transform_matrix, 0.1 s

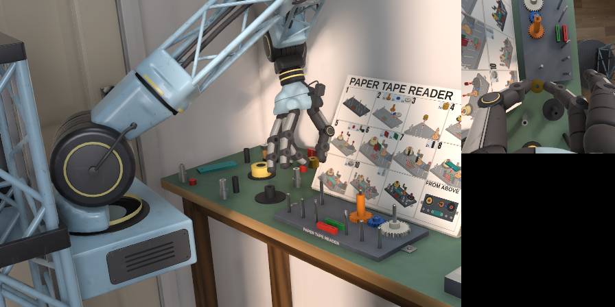R 619 182 118, -5 -40 -91, -100 -1 6, 22, tips 0 -25 176, 30 95 176, 0 20 178, -30 95 176. Base. Camera -196 -1006 621, 43 85 -32, 87 -48 -9
matrix: 0.033 -0.998 -0.052 0.619 -0.916 -0.009 -0.400 0.182 0.399 0.061 -0.915 0.118; gripper: 0.022; thumb: 0.000 -0.025 0.176; index: 0.030 0.095 0.176; middle: 0.000 0.020 0.178; ring: -0.030 0.095 0.176
base: 0.000 0.000 0.000

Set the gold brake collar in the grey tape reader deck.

matrix: -0.063 -0.994 -0.094 0.608 -0.915 0.095 -0.393 0.143 0.399 0.061 -0.915 0.113; gripper: 0.007; thumb: 0.000 -0.018 0.173; middle: 0.000 0.009 0.174
